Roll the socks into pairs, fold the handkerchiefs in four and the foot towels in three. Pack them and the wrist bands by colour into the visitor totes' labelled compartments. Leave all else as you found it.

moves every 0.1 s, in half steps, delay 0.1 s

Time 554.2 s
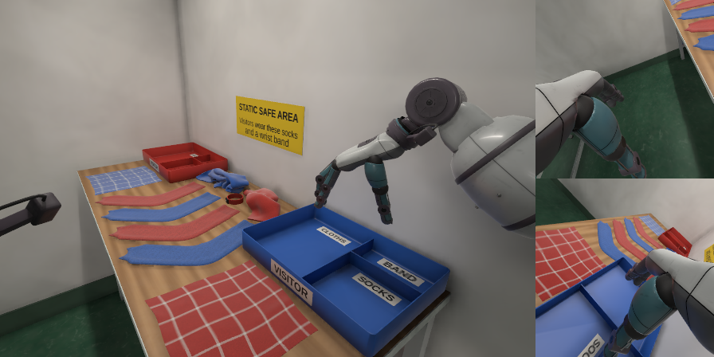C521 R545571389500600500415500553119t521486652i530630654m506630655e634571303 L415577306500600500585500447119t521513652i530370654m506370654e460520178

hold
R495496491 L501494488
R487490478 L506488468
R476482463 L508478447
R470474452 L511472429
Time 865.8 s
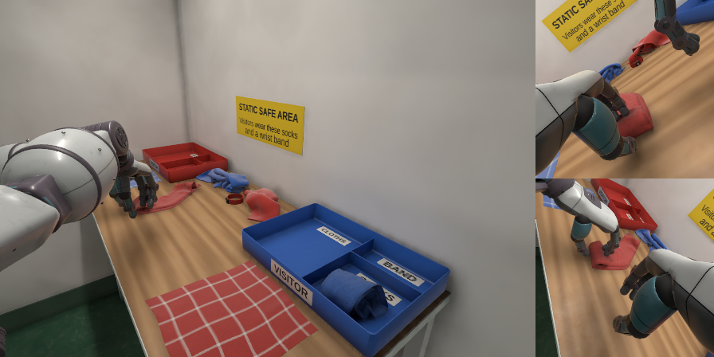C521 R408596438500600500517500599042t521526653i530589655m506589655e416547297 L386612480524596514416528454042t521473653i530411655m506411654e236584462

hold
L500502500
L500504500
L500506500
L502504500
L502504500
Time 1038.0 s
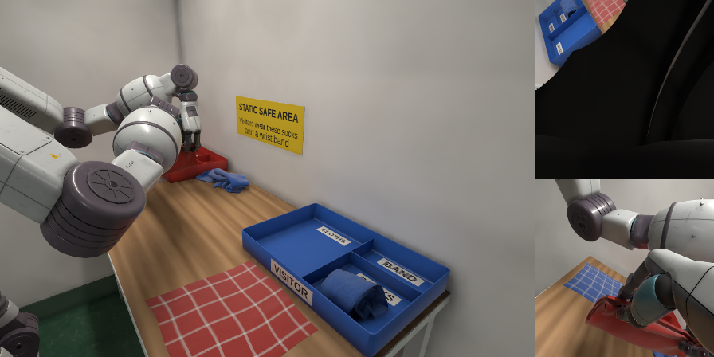C521 R391572495476591532446460574003t520543654i532565655m505567655e433554350 L423573519476592532446460574003t521458654i530433655m504436654e324555510

hold
hold
hold
Rt506537485m502487493
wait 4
B500502500
B500506500
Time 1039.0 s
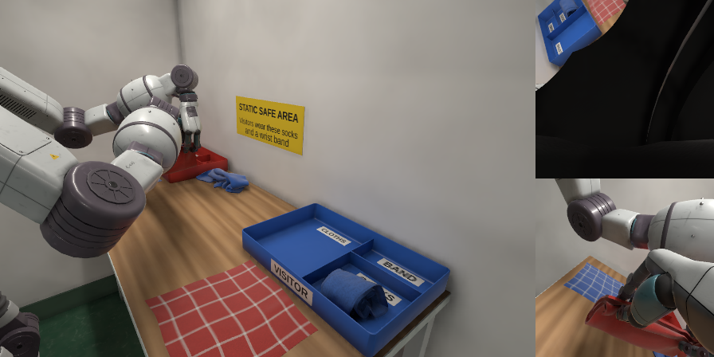C521 R391572495476591532446460574003t520542654i532565655m506567656e433554350 L423573519476592532446460574003t521458654i530433655m504436654e324555511

B501511500
B501516501
B501521501
B501525501
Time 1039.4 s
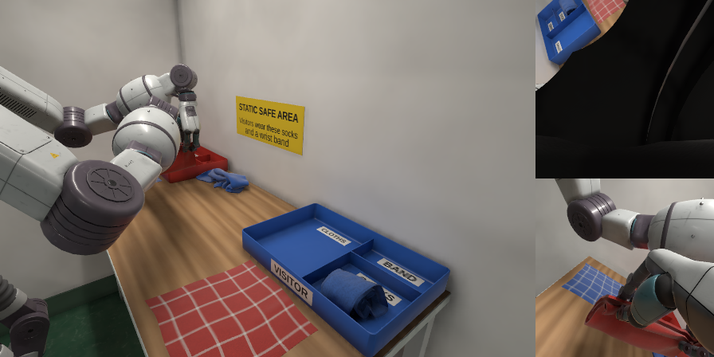C521 R388572499476591533446459573003t520542654i532565655m506567656e430554356 L421573523476592533446460574003t521458654i530433655m504436654e321555516

B502528501
B502531501
B502533501
B502535501
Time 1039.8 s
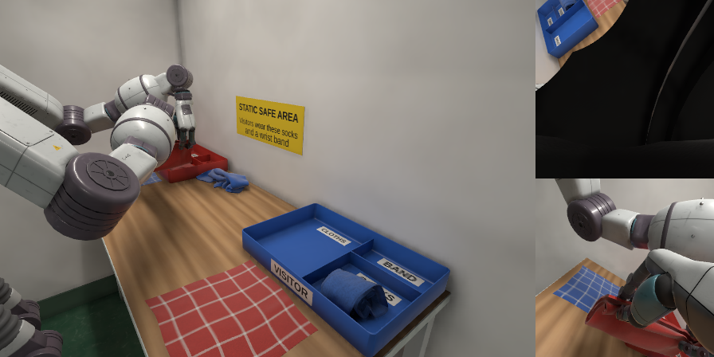C521 R381572510476591532445460573003t520542654i532565655m506567656e424554367 L414573534476592532446460574003t521458654i530433655m504436654e314555527

B503537502
B503539502
B502540502
B502539501
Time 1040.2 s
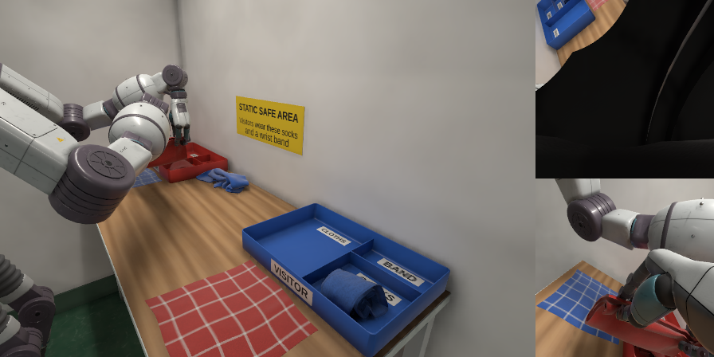C521 R373572524476591532445460573003t520542654i532565655m506567656e415554381 L405573548476592532446460574003t521458654i530433655m504436654e305555540

B502538501
B502537501
B502535502
B502533501
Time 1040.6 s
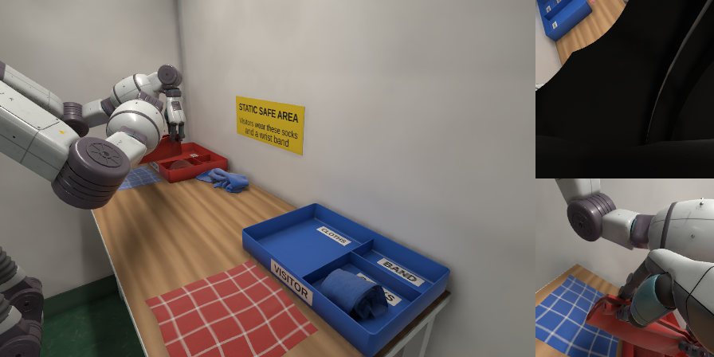C521 R364572537476592532445460573003t520542654i532565655m506567656e407554395 L396573562476592532445460574003t521458654i530433655m504436654e296555553

B502530501
B502527501
R500500498 B502523501
B501519501
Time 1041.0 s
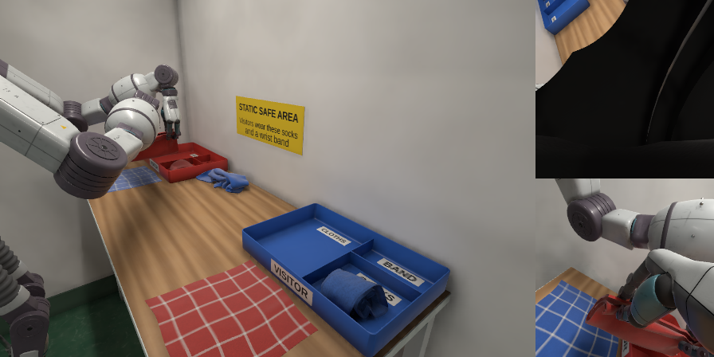C521 R357572548475592532444460573003t520542654i532565655m506567656e401554405 L389573573476592532445460573003t521458654i530433655m504436654e290555563

B501515501
B500511500
hold
hold
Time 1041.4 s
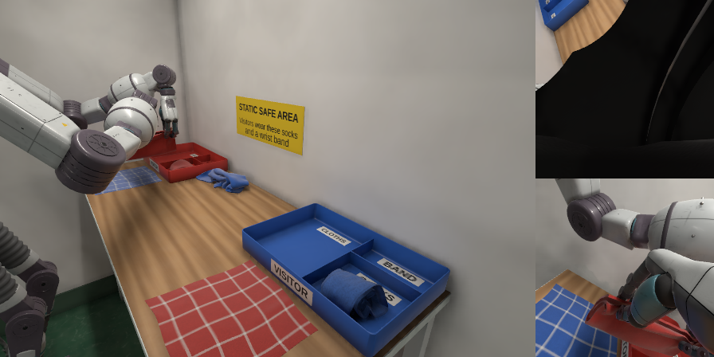C521 R353572553475592532444460573003t520542654i532565655m506567656e398554409 L385574578476592532445460573003t521458654i530433655m504436654e287555567

hold
hold
hold
hold
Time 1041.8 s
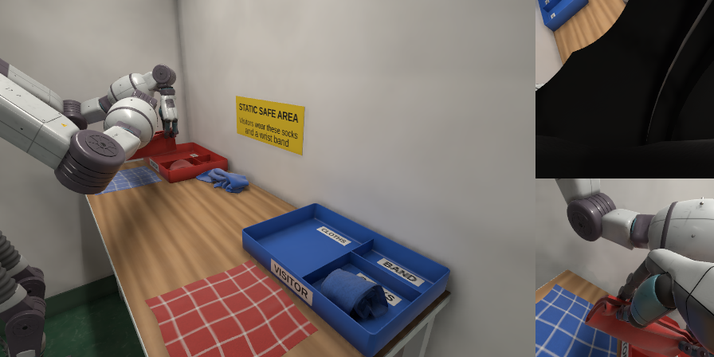C521 R354572553475591532444460573003t520542654i532565655m506567656e398554409 L386573577476592532445460573003t521458654i530433655m504436654e287555567

R502492518500500498500 L502490516500500498500e496482520
R506490533 L506488533500500496500e489464539
R508492549498500498500 L508490551e484450552
R509502560496502498500 L507502561498500496500e485456544
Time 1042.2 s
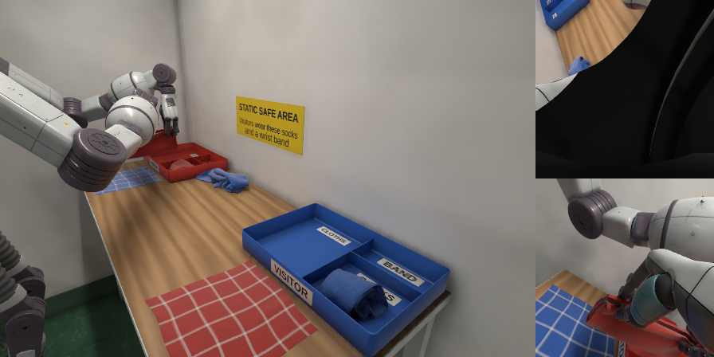C521 R354571557476592532444460573003t520542654i532565655m506567656e399553415 L387571581477592533444460573003t521458654i530433655m504436654e285549574

R508500567 L508500567
R510496570498502498500 L510496570499502494500
R510498568498502498500 L508498567499502494500
R510500568496502498500 L510498568
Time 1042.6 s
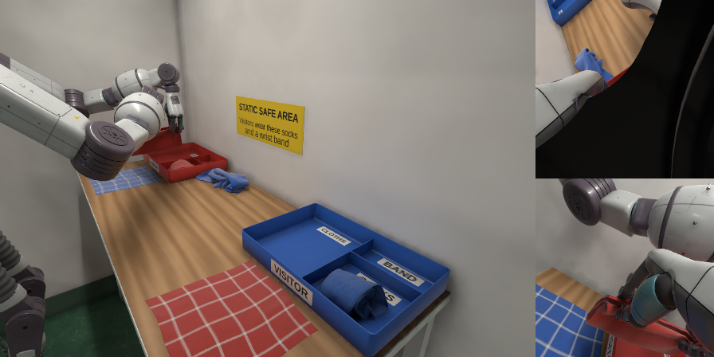C521 R356571571477593530444462574003t520542654i532565655m506566656e397551429 L388572595480593531444463574003t521458654i530433655m504435654e285543578

R510500570497502496500 L510498568500500496500
R507500571 L510500568501502494500
R507502571 L508502567
R508506569500502498500 L506504567502500496500
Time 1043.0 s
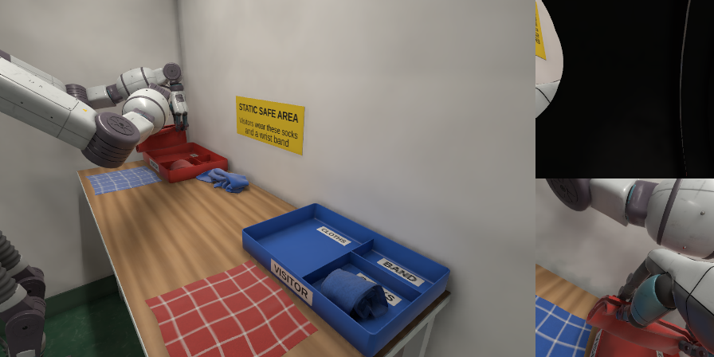C521 R358571585479594528444465575003t520542654i532565655m506566656e394548443 L391572609483594531443465575003t521458654i530433655m504435654e288538581

R508508567 L506506567504500497500
R506512567 L504512565506500497500
R504516567502502500500 L504516565506500497500
R504518567504502500500 L502516565506500497500
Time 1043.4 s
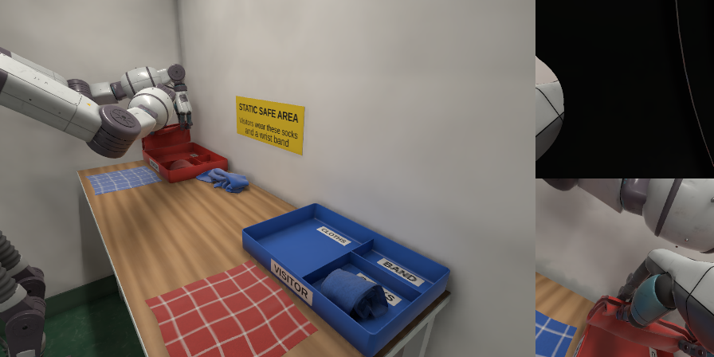C521 R360573600479594528444465575003t520542654i532565655m506566656e389545457 L392574623485593533443465574003t521458654i530433655m504435654e291533583

R505518561 L503514559
R504516553 L502512551504500497500
R505510541502502500500 L503508539
R502508531 L501506528504500498500
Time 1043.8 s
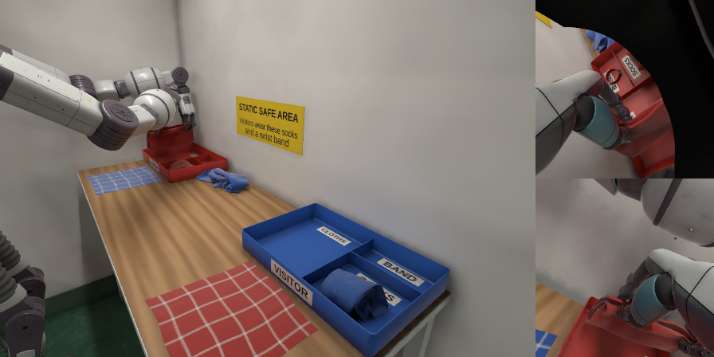C521 R360576612478593529445463575003t520542654i532565655m506566656e383543467 L393577635486593535442464573003t521458654i530433655m504435654e294529583

R502504516 L500502514
hold
L500500500502500500500
hold
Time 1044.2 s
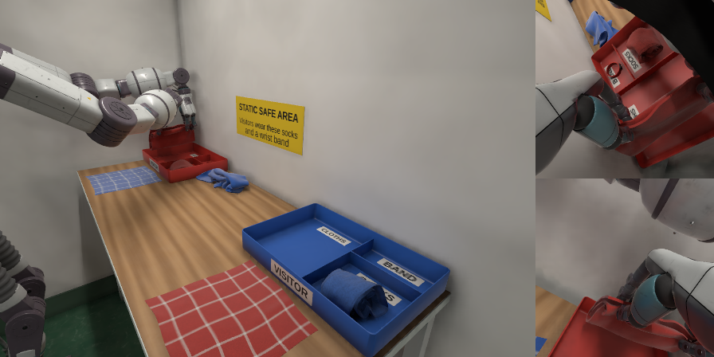C521 R361577615478593530445463575003t520542654i532565655m506566656e382542469 L393577638487592536442463573003t521458654i530433655m504435654e294528584

R500500500
hold
R500502502 L502502500
R502502502
